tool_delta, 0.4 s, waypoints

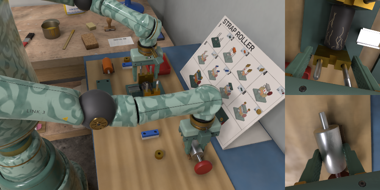R 188 651 421, 2 100 -8, 98 0 22, 39. L 30 598 709, 0 100 0, -97 0 -23, 72. Base. Camera 686, 2 70 71, 100 -3 0

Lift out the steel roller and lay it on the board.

R500500500500499500515 L500500499500500501473 B500501499
